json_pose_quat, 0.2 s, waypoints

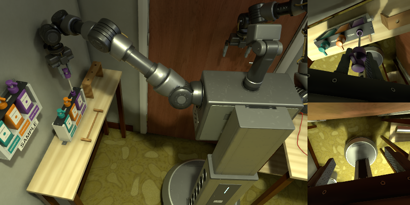R 452 -69 290, 0 0 -100, 0 -100 0, 110. L 238 794 301, -10 -11 -99, 74 -67 0, 31. Base. Camera -594 380 1107, 64 -1 -77, 2 -100 3
{"right": {"position": [0.452, -0.069, 0.290], "rotation": [0.000, 1.000, 0.000, 0.000], "gripper": 0.110}, "left": {"position": [0.238, 0.794, 0.301], "rotation": [0.032, 0.912, 0.403, -0.067], "gripper": 0.031}, "base": [0.000, 0.000, 0.000]}

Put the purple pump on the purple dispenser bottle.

{"left": {"position": [0.238, 0.795, 0.262], "rotation": [0.032, 0.912, 0.403, -0.066], "gripper": 0.000}}
